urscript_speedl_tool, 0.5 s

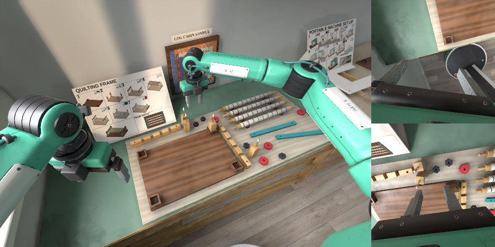R 13 527 596, 0 100 -1, 92 0 40, 46. L -227 396 185, -1 100 0, 100 1 -6, 110. Base. Camera 709, -4 75 67, 100 5 0

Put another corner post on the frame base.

speedl(in_tool([0.073, -0.064, 0.052, -0.01, 0.00, -0.03]), a=5) # right
rq_move(148) # right
speedl(in_tool([-0.001, 0.000, 0.000, 0.00, 0.00, 0.00]), a=5) # left
rq_move(0) # left
set_base([0.000, 0.000, 0.000])
